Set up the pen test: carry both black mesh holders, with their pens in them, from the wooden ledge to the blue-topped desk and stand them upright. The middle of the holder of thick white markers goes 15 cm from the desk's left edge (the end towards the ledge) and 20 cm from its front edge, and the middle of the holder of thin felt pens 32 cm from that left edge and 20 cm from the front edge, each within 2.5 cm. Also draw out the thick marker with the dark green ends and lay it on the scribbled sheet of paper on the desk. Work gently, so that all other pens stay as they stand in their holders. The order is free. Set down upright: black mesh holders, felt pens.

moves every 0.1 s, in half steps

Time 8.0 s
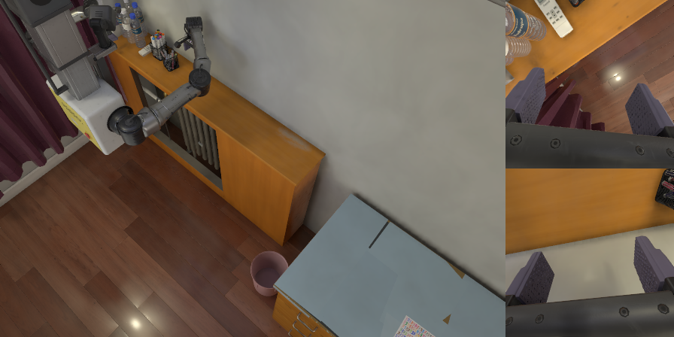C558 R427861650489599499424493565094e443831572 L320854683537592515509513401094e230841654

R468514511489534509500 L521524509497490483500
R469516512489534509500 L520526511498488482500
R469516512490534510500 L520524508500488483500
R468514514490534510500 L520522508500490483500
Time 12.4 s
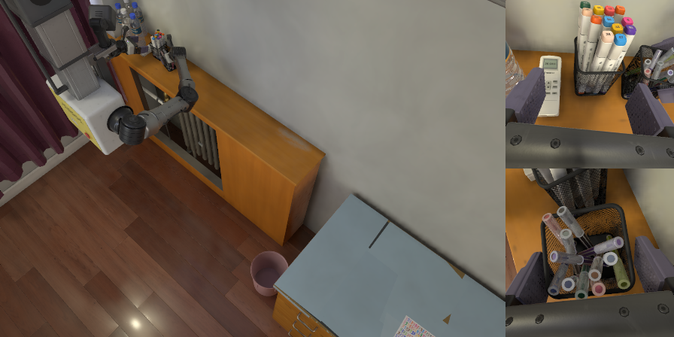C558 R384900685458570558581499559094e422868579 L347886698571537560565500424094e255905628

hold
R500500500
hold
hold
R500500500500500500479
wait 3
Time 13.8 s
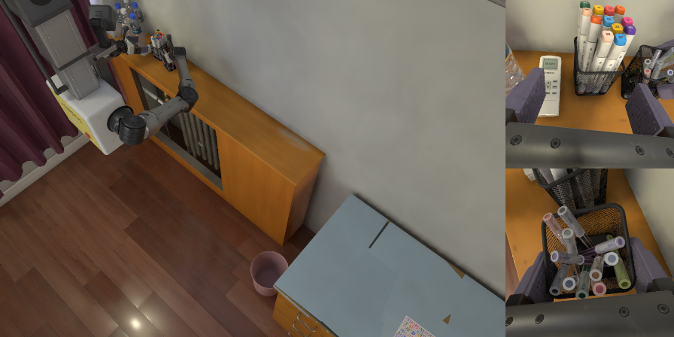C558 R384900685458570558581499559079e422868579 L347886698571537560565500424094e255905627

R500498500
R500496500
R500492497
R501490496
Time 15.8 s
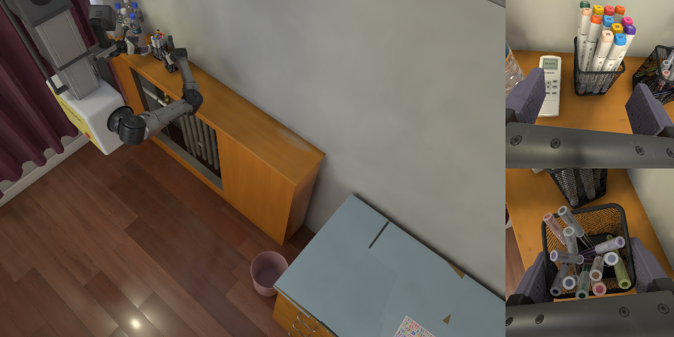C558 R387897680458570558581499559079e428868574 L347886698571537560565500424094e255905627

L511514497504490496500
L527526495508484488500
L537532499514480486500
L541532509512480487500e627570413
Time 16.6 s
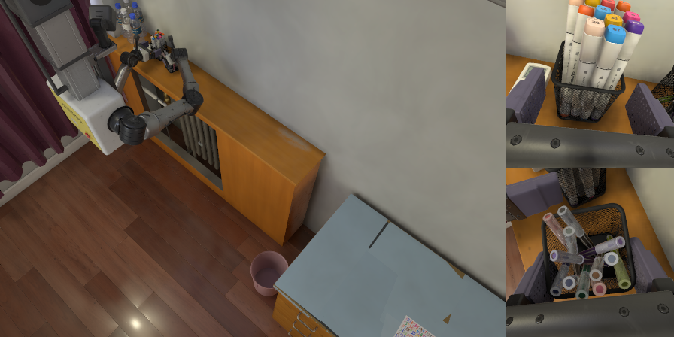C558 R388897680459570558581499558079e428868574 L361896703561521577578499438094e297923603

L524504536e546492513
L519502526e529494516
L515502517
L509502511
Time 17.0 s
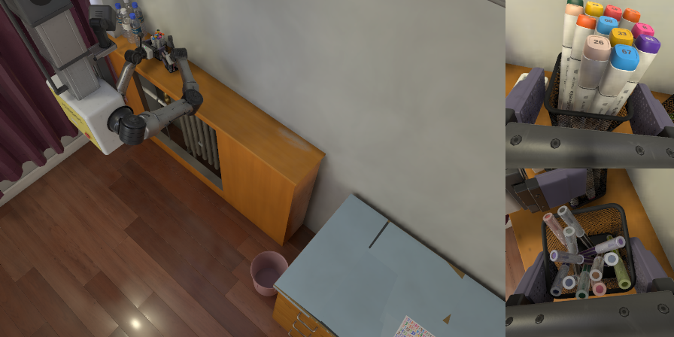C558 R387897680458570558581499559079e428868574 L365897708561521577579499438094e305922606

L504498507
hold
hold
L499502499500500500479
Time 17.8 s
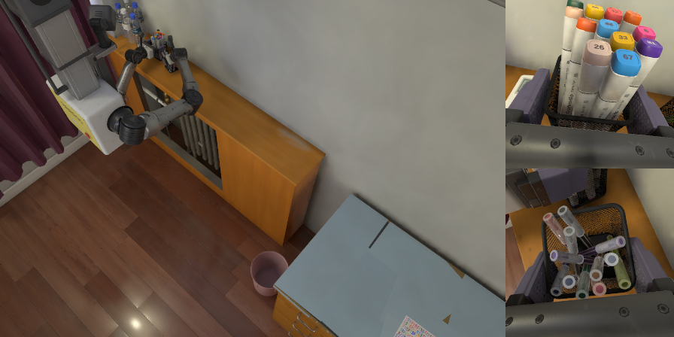C558 R387897680458570558581499559079e428868574 L365897709561521577579500438080e305921606

hold
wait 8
L500498500
L499494499
L497488494500502500500
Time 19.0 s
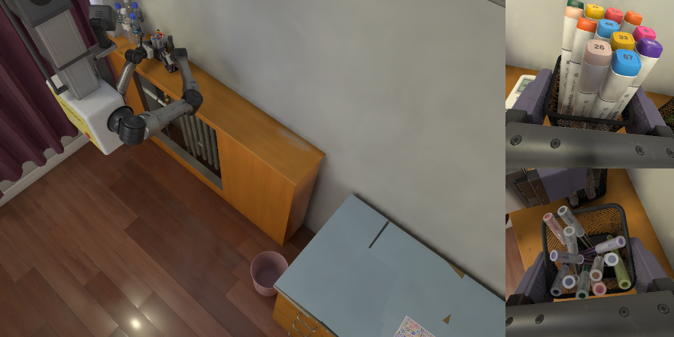C558 R387897680458570558581499559079e428868574 L365896708561522577579500438079e305921606

L494484492501508499500
L491484486501512499500
L487484479501516501500
L484486471500522500500
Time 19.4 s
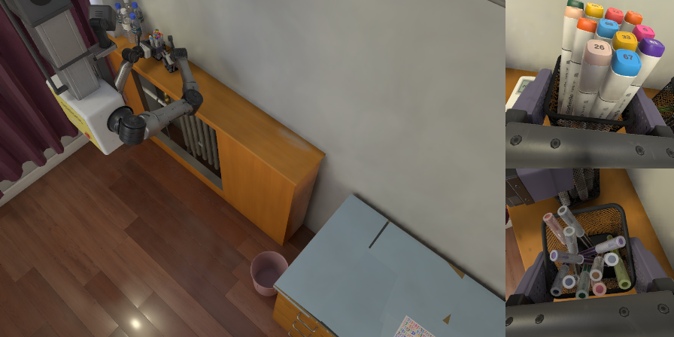C558 R387897680458570558581499559079e428868574 L363893705566521572574500432079e299922608

L479488467501526499500
L478490465501530499500
L476492461500532500500
L476492458500532500500
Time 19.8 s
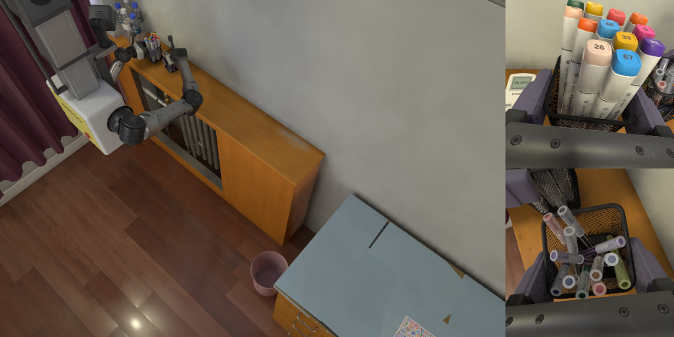C558 R387897680458570558581499559079e428868574 L359892697580521557558500418079e281920612

L476494458500534500500
L478494460500534500500
L476496461500534500500
L476496461501534499500
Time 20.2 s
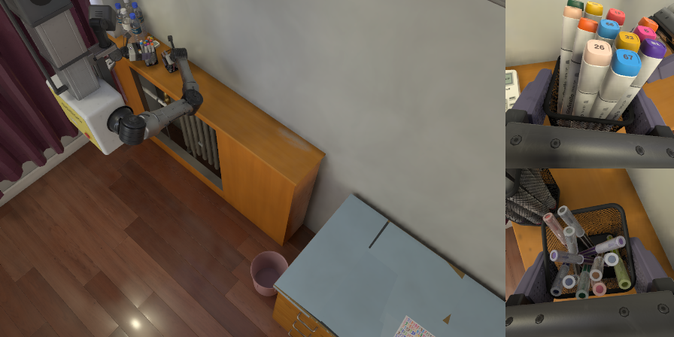C558 R387897680458570558581499559079e428868574 L354891688591521535536499407079e264915616

L475498460501534499500
L475498460500534500500
L476498461500534500500
L478496462500536500500
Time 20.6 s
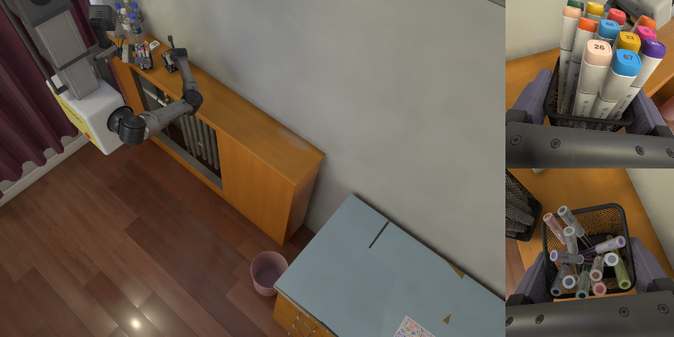C558 R387897680458570558581499559079e428868574 L350890681597521515515500401079e253909618

L476498461500536500500
L476498461499536499500
L476498461499536499500
L478500462500536500500e493494507
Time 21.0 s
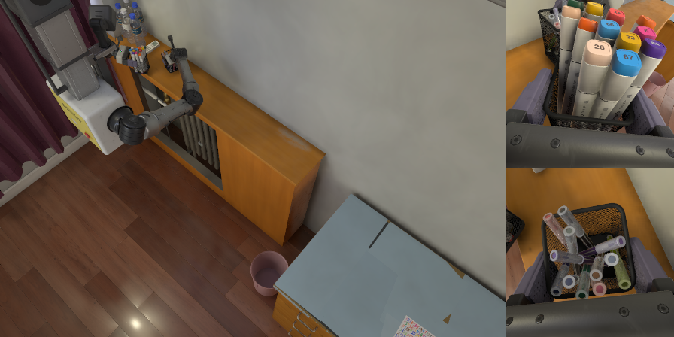C558 R387897680458570558581499559079e428868574 L344890672597521489489499401079e248906619

L478500462501536499500e495494509
L478498462500536497500e495490511
L478498465500536500500
L479500469500534500500
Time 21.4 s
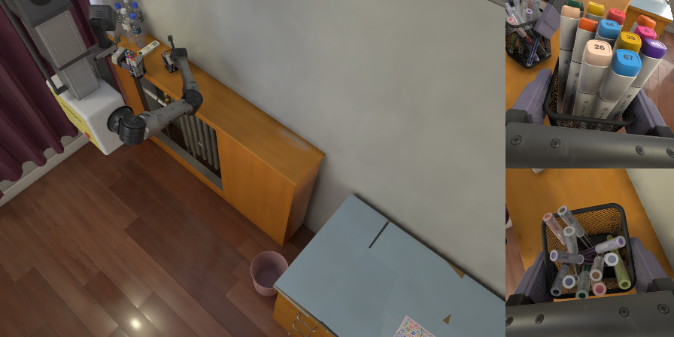C558 R387897680458570558581499559079e428868574 L339890663590521461461500408079e246904622

L482500472500532500500
L484500476500528500500
L487498482500522500500
L490498485500518500500
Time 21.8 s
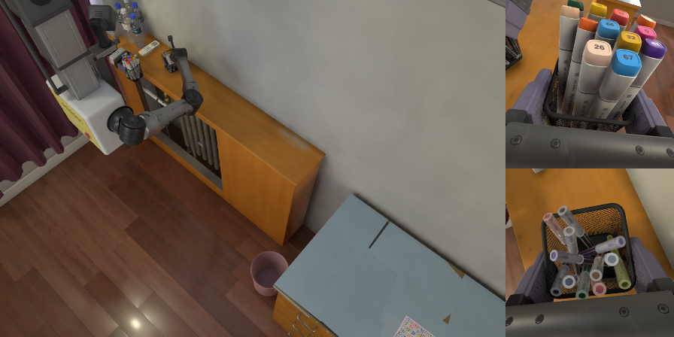C558 R387897680458570558581499559079e428868574 L335890658580521444443500418079e246902625

L494500489500512500500
L496500493500508500500
hold
L500498500499502499500
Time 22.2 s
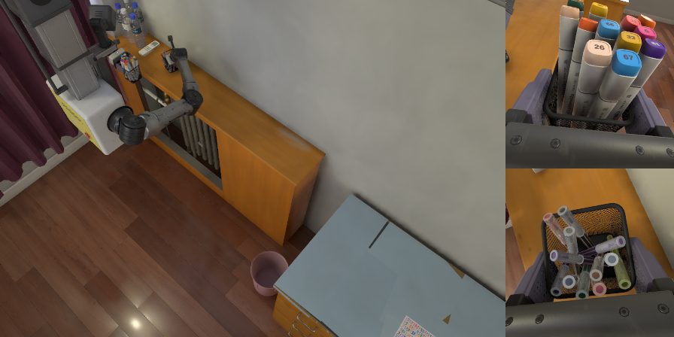C558 R387897680458570558581499559079e428868574 L334890656576521439437500422079e246901626

hold
hold
L500500500500500500500
hold
R500498500501500501500
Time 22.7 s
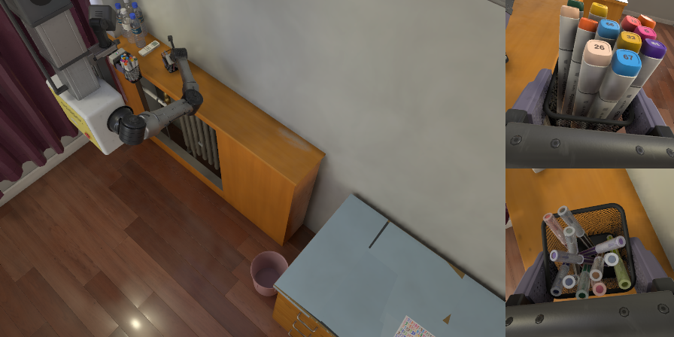C558 R387897680458570558581499559079e428868574 L334890656576520438437500422079e246901626

hold
R500500500501500501500
R499500501501500501500
R499498501501500501500
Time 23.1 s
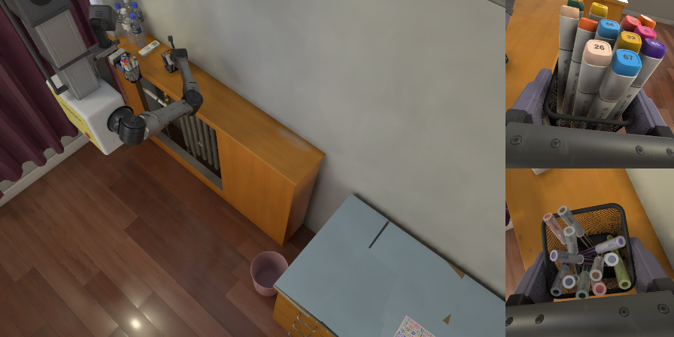C558 R387897680458569559581500558079e428869574 L334890656576520438437500422079e246901626

hold
hold
R501500501
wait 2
Le475472515
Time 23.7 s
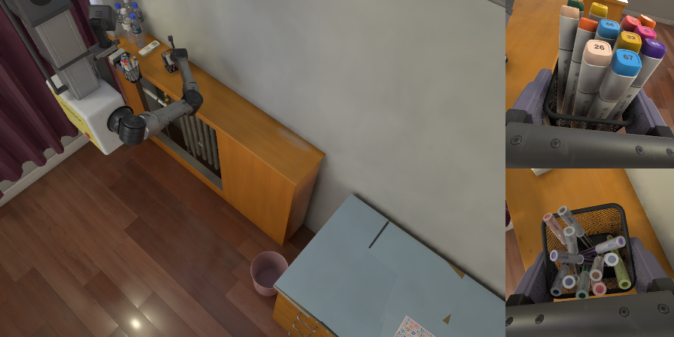C558 R387897680458569559581500559079e428869574 L335890656576520438437500422079e246901626

Le451444531
L497498503e444426541
Le452422542
Le457420542
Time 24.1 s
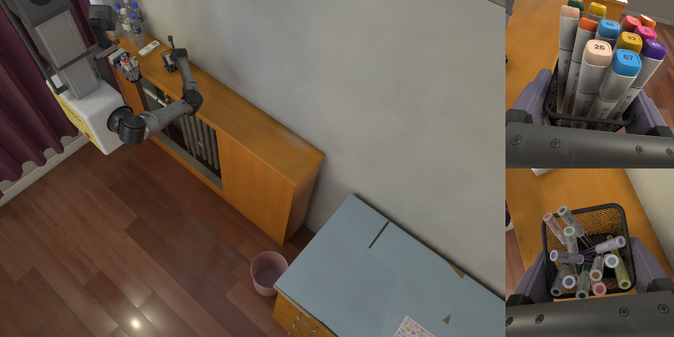C558 R387897680457568559581500559079e428869574 L334890656576520438437500422079e236888634

Le467422540
Le476422540
R500498500 Le481422540
Le488424538
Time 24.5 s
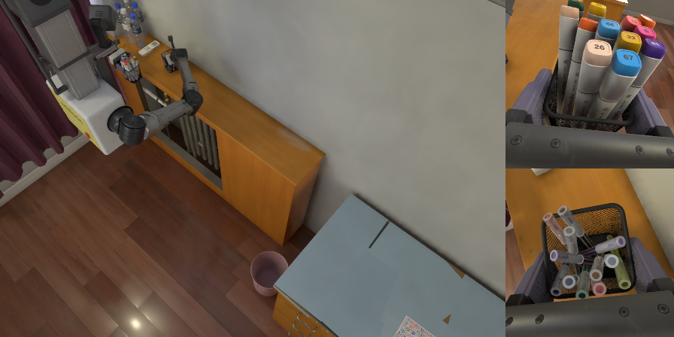C558 R387897680458569559581500559079e428869574 L335890656576520438437500422079e230871642

Le494428536
Le499434533
Le502440530
Le503446525
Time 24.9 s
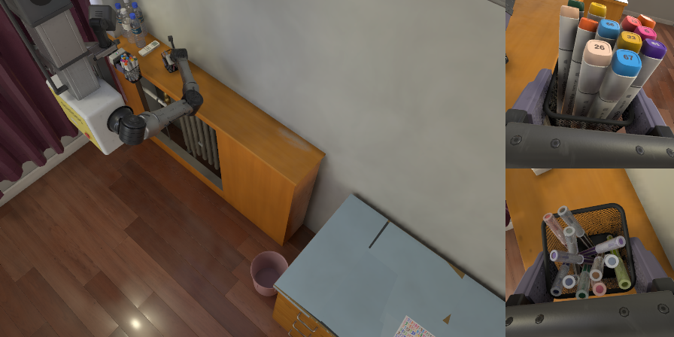C558 R387897680458569559581500558079e428869574 L335890656576520438437500422079e230857649

Le505454521
Le506464517
Le506470514
hold
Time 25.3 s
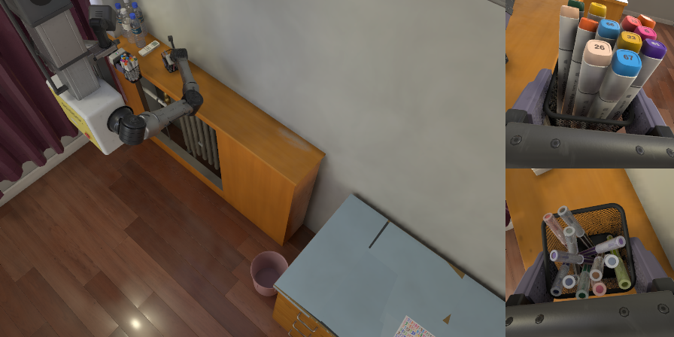C558 R387897680458569559581500559079e428869574 L334890656576520438437500422079e231849653

hold
hold
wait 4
R500500500499500499500
hold
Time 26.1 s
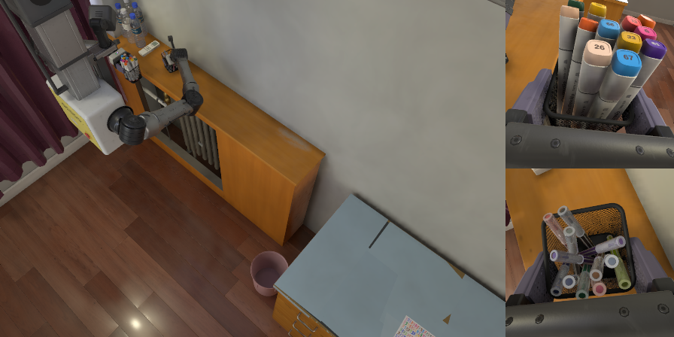C558 R387897680458569559581500559079e428869574 L334890656576520438437500422079e231849653

R500498500499500499500
hold
hold
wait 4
B500500499
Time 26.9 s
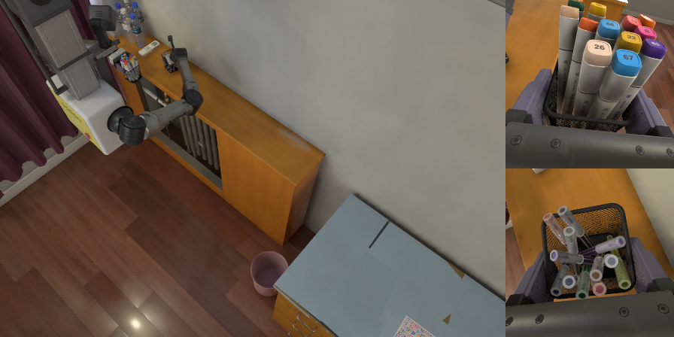C558 R387897680458570558581500559079e428868574 L334890656576520438437500422079e231849653

B500499498
hold
B500499498
B500499498
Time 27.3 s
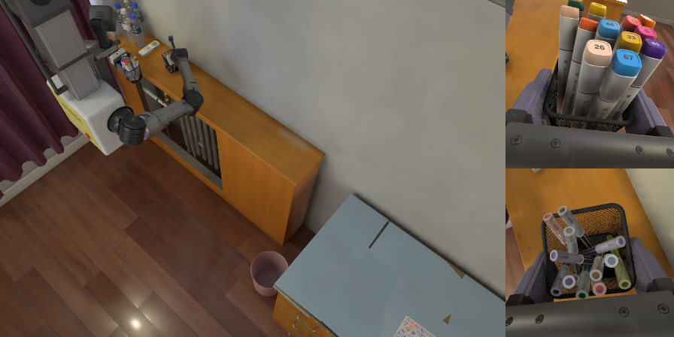C558 R388897679459570559581500558079e428868574 L335890656576520438437500423079e232849654

B500499497
B500499497
B500498496
B500498496
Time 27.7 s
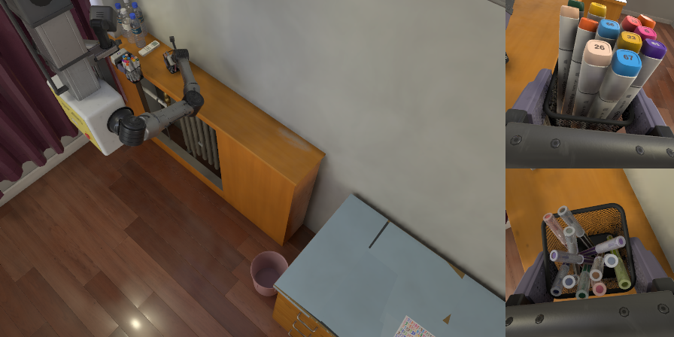C558 R390897678459570559582500557079e429868572 L337890655575520437436500423079e233849654

B500498496
B500498496
B501497496
B501497495
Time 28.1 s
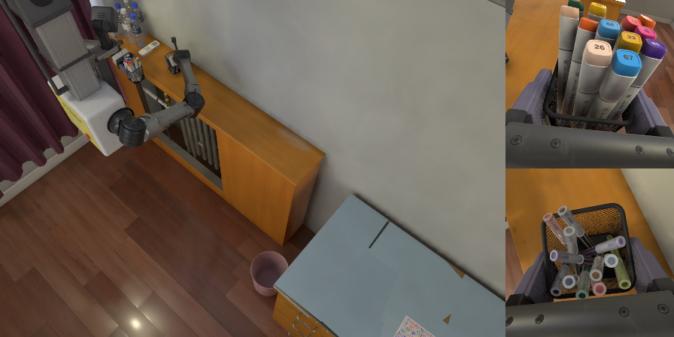C558 R392897677460570560583500556079e430868571 L339890655574520436435500424079e236849655

B500497495
R500500500 B500497494
B500497494
B500497494
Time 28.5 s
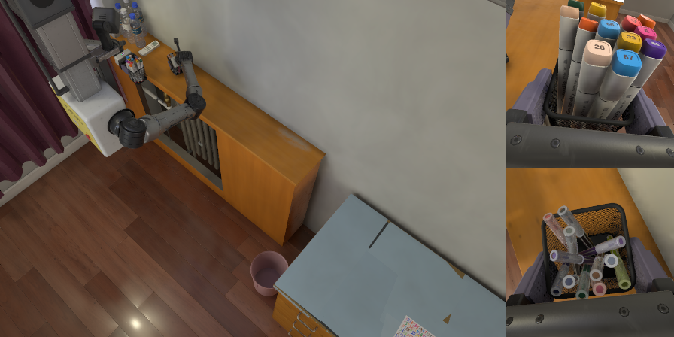C558 R396897675461570560584500555079e432868568 L342890654573520435434500425079e239849655

B500497494
B500496493
B501496493
B501496492
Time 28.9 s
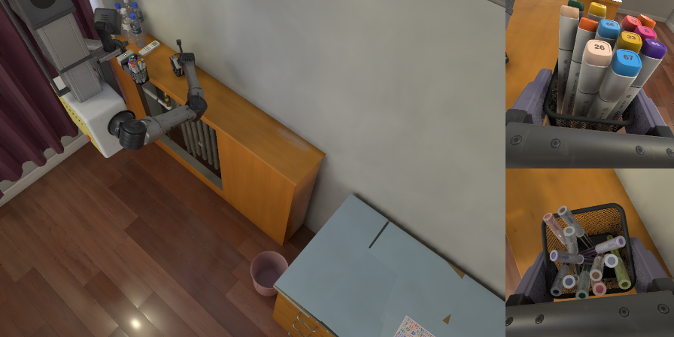C558 R400897673462570561585500553079e434868565 L346890652572520434432500427079e242849656

B500496492
B500495492
B501495492
B501495491
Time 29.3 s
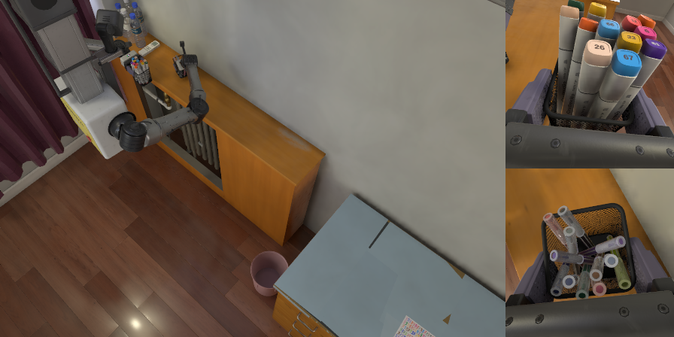C558 R405897670464570562586500551079e436868561 L350890651570520432430500428079e247849657

B500495491
B500495491
B501494491
B501494490
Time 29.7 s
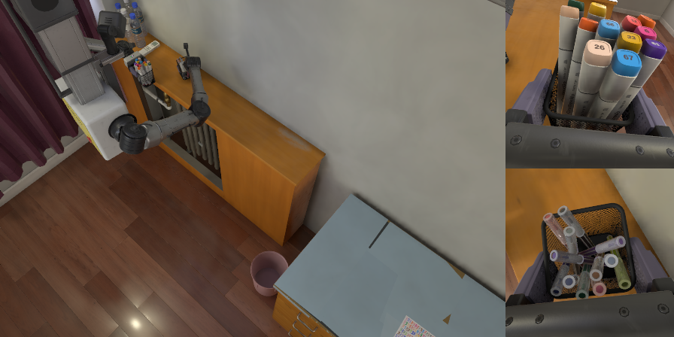C558 R410897666465570563587500549079e438868557 L355890649568520430428500430079e252849658

B501494490
B501494489
B501494489
B501493489
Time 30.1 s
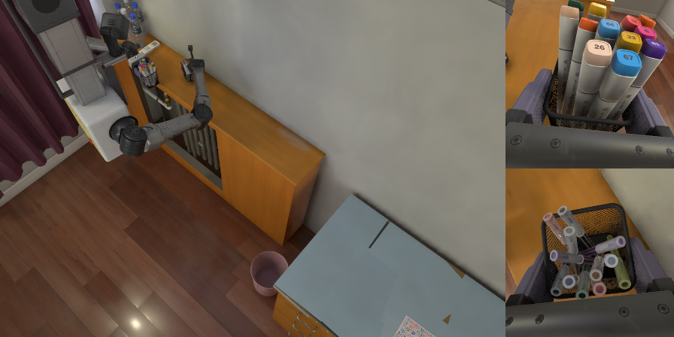C558 R417897662467570564589500546079e441868552 L361890646566520428426500433079e258849659

B501493489
B502493489
B502493488
B501492488
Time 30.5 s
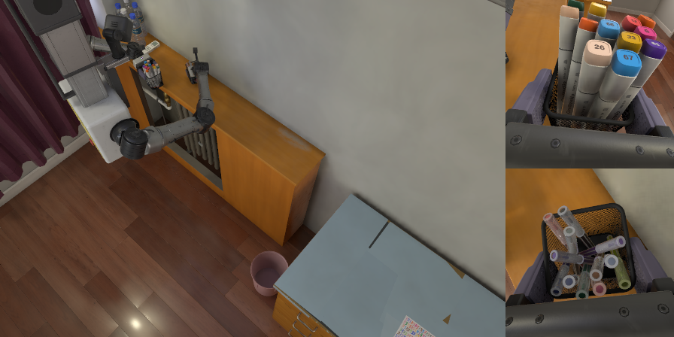C558 R424897657470570565590499543079e444868547 L368890644564520426424500435079e264849659

B501492488
B502492488
B502492487
B502491486
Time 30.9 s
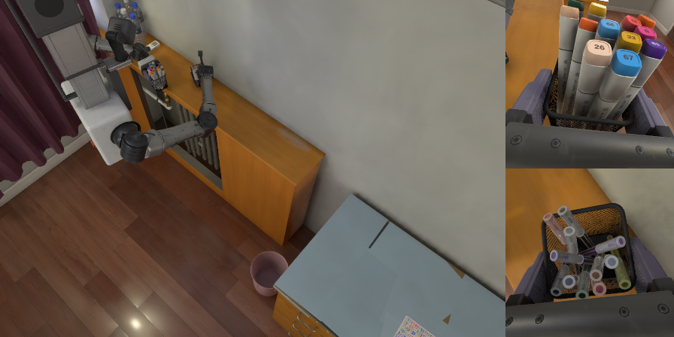C558 R430897652472570566592500540079e447868540 L373890640561520424422500438079e272849659

B502491486
B503491487
B503491487
B502491486
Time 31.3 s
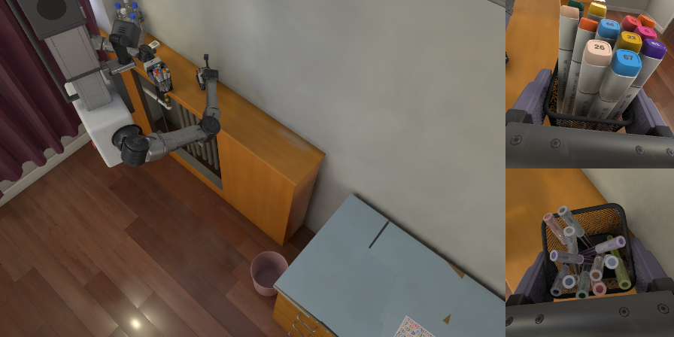C558 R438897646474570567593500536079e451868534 L381890637558520421420500441079e280849660

B503490485
B503490486
B503490486
B504490485
